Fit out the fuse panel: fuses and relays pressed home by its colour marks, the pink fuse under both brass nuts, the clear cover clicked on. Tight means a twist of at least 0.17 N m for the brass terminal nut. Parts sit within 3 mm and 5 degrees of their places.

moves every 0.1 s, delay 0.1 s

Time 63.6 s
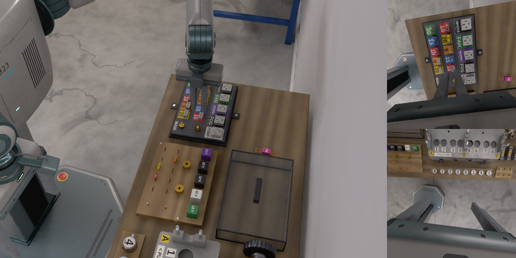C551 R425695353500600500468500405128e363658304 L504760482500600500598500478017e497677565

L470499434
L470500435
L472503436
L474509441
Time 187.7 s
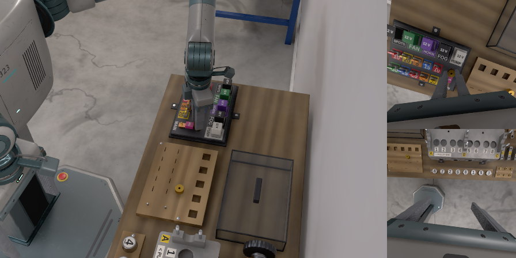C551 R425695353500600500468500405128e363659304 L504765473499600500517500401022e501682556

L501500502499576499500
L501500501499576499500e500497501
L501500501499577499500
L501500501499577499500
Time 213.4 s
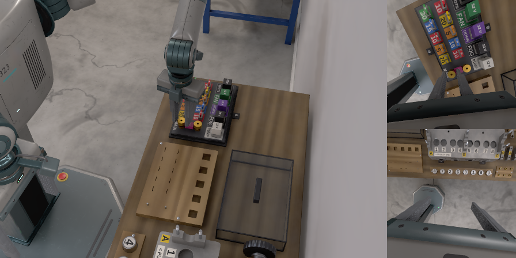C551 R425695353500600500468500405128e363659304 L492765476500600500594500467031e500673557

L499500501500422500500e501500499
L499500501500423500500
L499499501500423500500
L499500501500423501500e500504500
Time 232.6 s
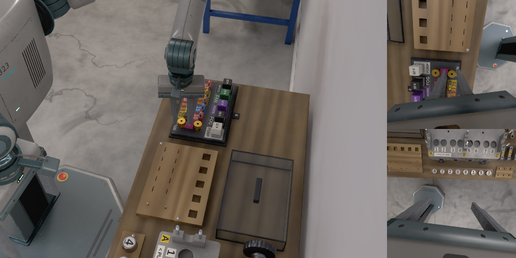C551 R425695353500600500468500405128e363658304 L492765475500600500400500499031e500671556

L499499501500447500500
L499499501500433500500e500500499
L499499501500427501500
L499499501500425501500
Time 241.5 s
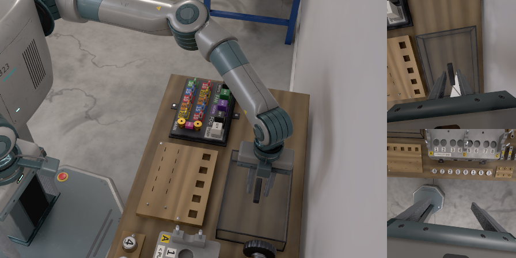C551 R425695353500600500468500405128e363658304 L544760410499600501598501478033e499677481

hold
L499499501500500500467
hold
L499499501
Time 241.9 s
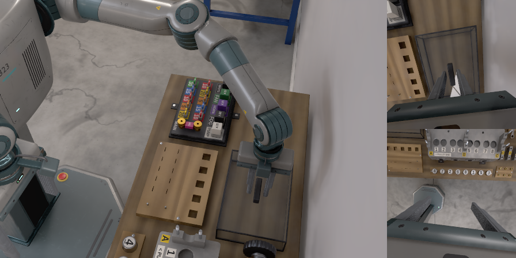C551 R425695353500600500468500405128e363658304 L544760410499600501598501478018e499677481

hold
L499498501
L499491501
L499482501
L499465501
L498453505
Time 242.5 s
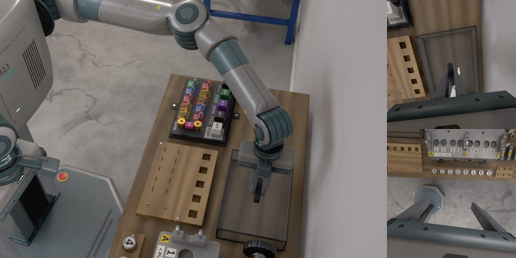C551 R425695353500600500468500405128e363659304 L544759410499600501598501478016e498676481

L493453519
L486462537
L480476554
L476486565e513474574
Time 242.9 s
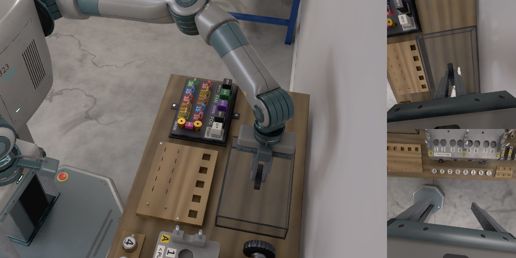C551 R425695353500600500468500405128e363658304 L542746414500600501598500478016e500667487

L474493570e509478576
L472496572e505482576
L472498572e501485574
L472498573
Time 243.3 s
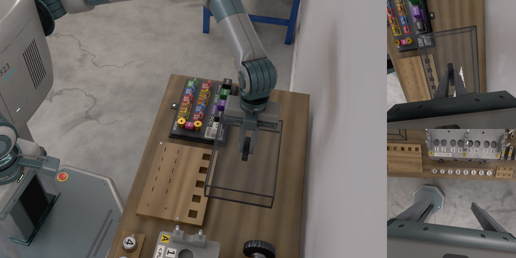C551 R425695353500600500468500405128e363659304 L535743434500600500598500478016e503659512

L472499572
L472498573
L472499573
L473498572e483497570
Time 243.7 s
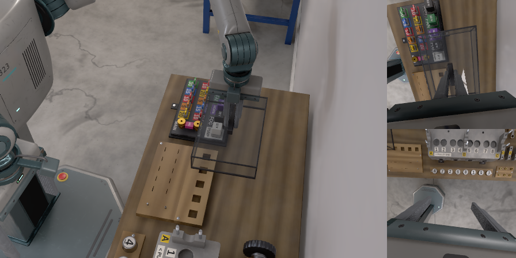C551 R425695353500600500468500405128e363659304 L526743456500600500598500478016e502655536

L473499572500500500500e480500569
L473499572e476501568
L473503569e475506565
L476508563e476510557
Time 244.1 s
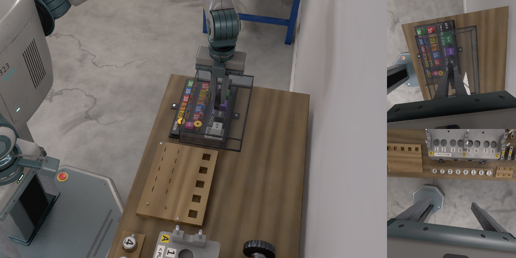C551 R425695353500600500468500405128e363659304 L518742479500600500598500478016e496654559

L482520545e485515538
L490529525e495517518
L495531510e502516505
L498526503e505514497
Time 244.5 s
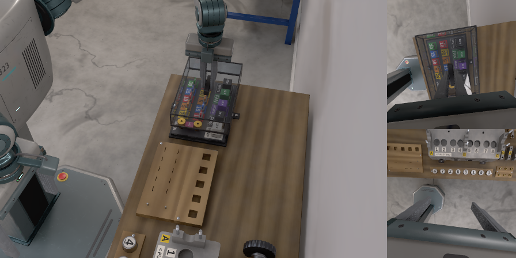C551 R425695354500600500468500405128e363659304 L512747495500600500598500478016e489658574

L498516501e504508496
hold
hold
hold
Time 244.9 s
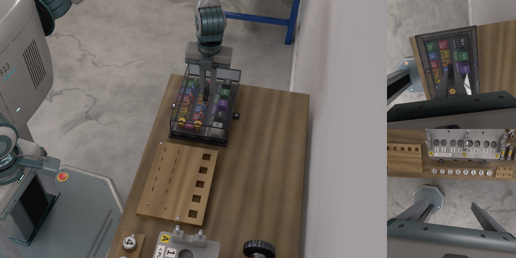C551 R425695353500600500468500405128e363659304 L512754495500600501598500478016e490661573

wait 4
L499498500
hold
hold
L498500499
L496502499
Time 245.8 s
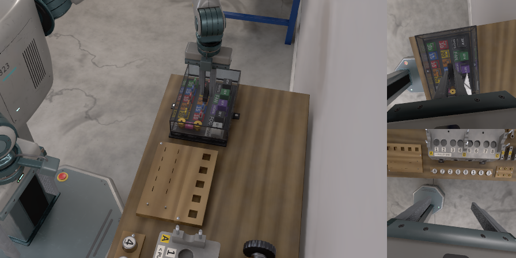C551 R425695353500600500468500405128e363659304 L512755495500600500598500478016e490661573

L496503499
L497503500
L498504500
L499505500
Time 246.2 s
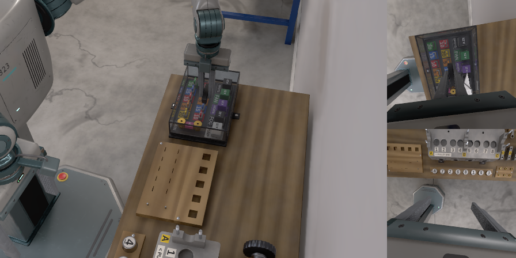C551 R425695353500600500468500405128e363659304 L511756495500600500598500478016e491662573

L499506500
L499506500
L499504501
hold
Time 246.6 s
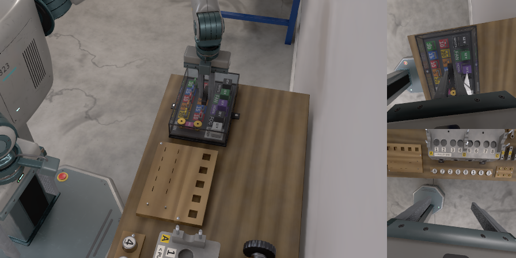C551 R425695353500600500468500405128e363659304 L511758495500600500598501478016e491663573

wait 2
L499504501
L499507501
L499511501
L499515501
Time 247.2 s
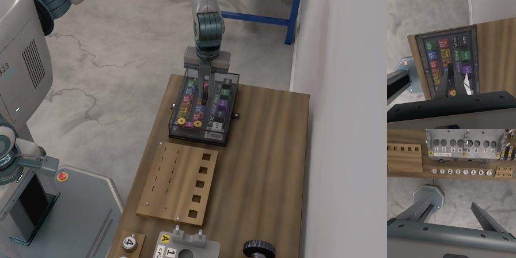C551 R424695353500600500468500405128e363659304 L511758495500600501598501478016e491663572

hold
L499514502
L499509501
L499505501
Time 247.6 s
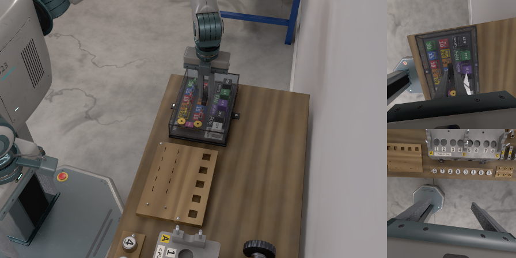C551 R424695353500600500468500405128e363659304 L511758495500600501598500478016e492663572

L499500501
L499496501
L499495501
hold
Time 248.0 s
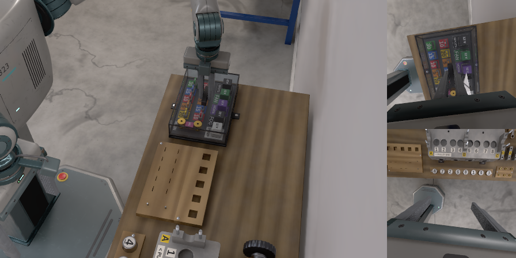C551 R425695353500600500468500405128e363659304 L511758495500600501598500478016e491663573

hold
hold
L499497500
L499499500500500500519
hold
